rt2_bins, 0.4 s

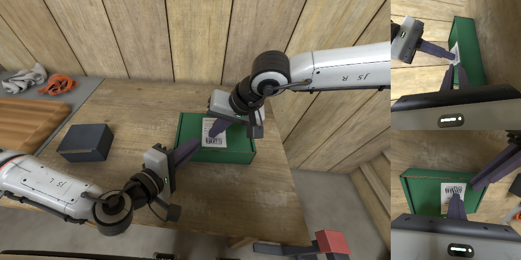R 469 -30 92, 23 30 -93, 0 95 31, 0. L 420 23 93, 82 -51 -28, -33 -1 -94, 12. Base. Camera 146 5 481, 65 4 -76, 6 -100 0

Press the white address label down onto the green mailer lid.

0 120 128 127 128 128 128 255 128 128 128 128 128 128 229 128 128 128
